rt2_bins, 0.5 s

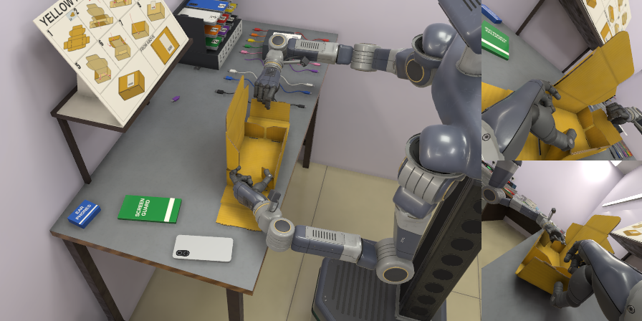R 524 -175 79, -2 54 -84, -4 84 54, 26, tips 16 18 107, 16 76 107, 6 43 74, -9 40 66, -21 39 60. L 507 89 67, 9 -99 -8, -100 -9 -2, 46, tips 18 -5 118, 15 -87 120, 7 -44 74, -10 -41 66, -22 -40 59. Base. Camera 273 907 1005, 21 -65 -73, -96 -29 -2

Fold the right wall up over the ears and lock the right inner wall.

0 126 163 154 131 128 128 187 128 128 128 128 128 128 128 128 128 128 128 128 128 128 128 128 128 128 128 128 128 116 128 128 128 128 128 128 128 128 128 128 128 128 128 128 128 128 128 128
